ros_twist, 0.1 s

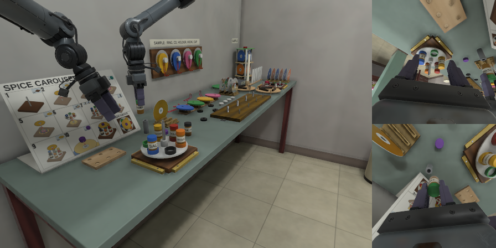R 441 -101 933, 0 0 -100, -87 50 0, 28. L 351 103 954, -34 -29 -89, 64 -77 0, 70. Base. Camera -257 527 1164, 55 -76 -35, -81 -58 -3

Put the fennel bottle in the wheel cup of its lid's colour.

right_twist: {linear: {x: -0.168, y: 0.164, z: -0.020}, angular: {x: 0.01, y: 0.04, z: 0.00}}
right_gripper: {position: 0.000}
left_twist: {linear: {x: 0.000, y: 0.000, z: 0.000}, angular: {x: 0.00, y: 0.00, z: 0.00}}
left_gripper: {position: 0.070}
cmd_vel: {linear: {x: 0.000, y: 0.000}, angular: {z: 0.00}}
